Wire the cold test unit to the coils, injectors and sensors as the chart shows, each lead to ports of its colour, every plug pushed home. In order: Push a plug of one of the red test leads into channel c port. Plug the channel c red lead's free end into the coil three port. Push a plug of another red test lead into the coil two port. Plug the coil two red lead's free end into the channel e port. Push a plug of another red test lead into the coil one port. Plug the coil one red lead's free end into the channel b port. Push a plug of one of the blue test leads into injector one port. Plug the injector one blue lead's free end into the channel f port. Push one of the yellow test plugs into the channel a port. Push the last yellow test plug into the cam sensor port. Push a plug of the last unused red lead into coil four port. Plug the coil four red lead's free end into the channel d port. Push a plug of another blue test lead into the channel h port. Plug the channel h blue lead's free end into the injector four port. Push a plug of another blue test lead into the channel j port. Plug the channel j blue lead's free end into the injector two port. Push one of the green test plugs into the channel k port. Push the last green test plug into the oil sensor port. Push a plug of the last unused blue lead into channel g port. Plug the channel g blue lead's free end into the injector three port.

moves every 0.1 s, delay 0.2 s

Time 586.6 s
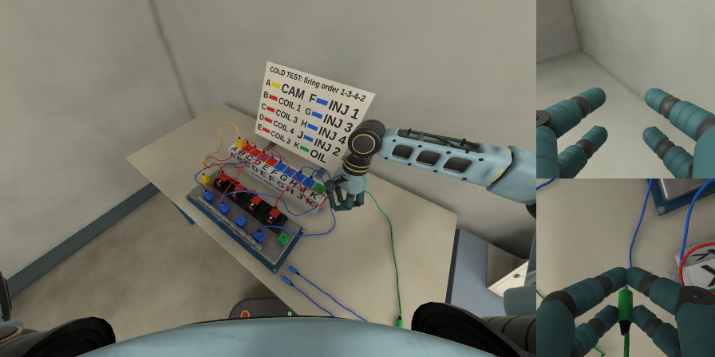C552 R551618326503599484453516587000t519496630i519506630m481512630r481487631e607552289 L392488344512425565547562563030t519523631i519476631m481476631r481523631e381585256 E498552

R482491541517506487500
R485501534515505489500
R490512524510503492500
R495519514507502495500
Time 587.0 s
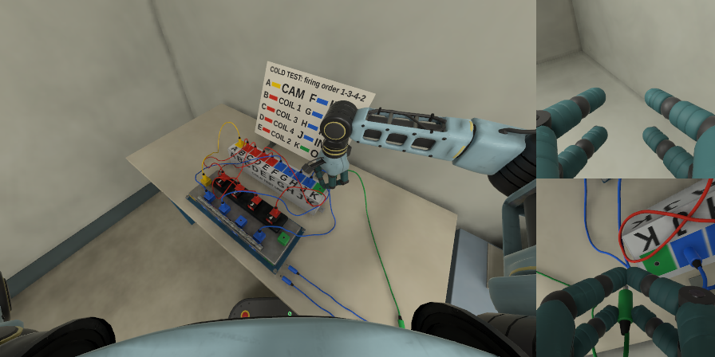C552 R544613341520598503461505592000t519496630i519506630m481512630r481487631e596548298 L392488344512425565547562563030t519523631i519476631m481476631r481523631e381585256 E498552

R499516506
hold
hold
hold
